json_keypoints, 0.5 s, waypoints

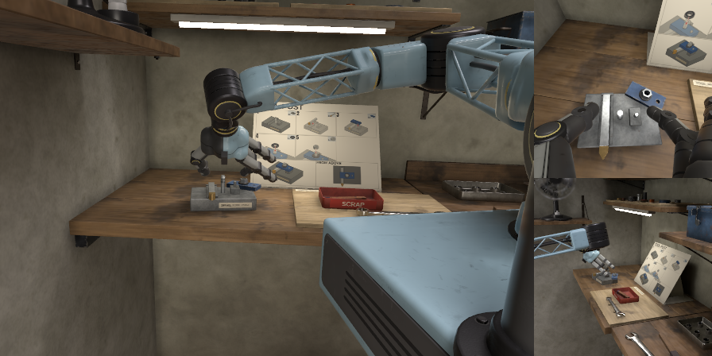R 808 256 100, 69 -9 -72, -14 -99 -1, 79, tips 0 -52 176, 30 125 157, 0 50 178, -30 124 157. Base. Camera -182 380 326, 94 -23 -24, -23 -97 4
{"arm": {"points": [725.2, 267.0, 186.1, 814.8, 305.0, 100.3, 801.3, 207.2, 99.8], "thumb": [0.0, -51.6, 175.7], "index": [30.3, 124.5, 156.8], "middle": [0.0, 50.5, 178.1], "ring": [-30.3, 124.4, 157.2]}, "base": [0.0, 0.0, 0.000]}

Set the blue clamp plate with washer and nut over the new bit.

{"arm": {"points": [778.0, 247.9, 175.2, 882.4, 254.4, 89.4, 815.2, 149.2, 90.5], "thumb": [0.0, -65.3, 175.8], "index": [30.3, 124.4, 157.1], "middle": [0.0, 63.2, 178.1], "ring": [-30.3, 123.8, 157.8]}}
